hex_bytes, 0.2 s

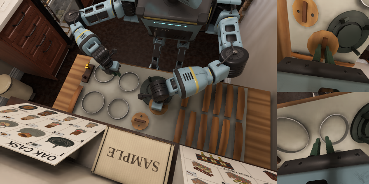R -226 840 446, 20 98 -5, 94 -21 -26, 18. L 24 797 226, 0 100 -1, 28 1 96, 13. Base. Camera 929, -10 93 35, 99 11 0

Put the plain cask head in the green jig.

800800800800800800D6C8E5A7B7FA7FB8037F3FFF800800800
